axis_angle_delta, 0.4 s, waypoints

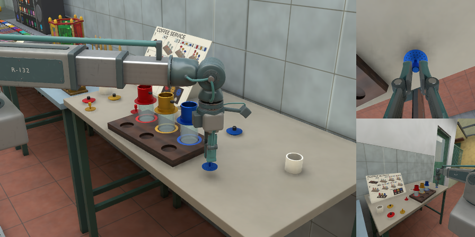R 535 -429 72, 0 0 -100, -43 -90 0, 11. Base. Camera -68 -1116 585, 54 74 -41, 81 -59 -2

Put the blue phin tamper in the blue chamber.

position: 4.0 10.4 12.0; rotation: 0.64 0.32 0.70 0.1; gripper: 0.6
base: 0.0 0.0 0.0
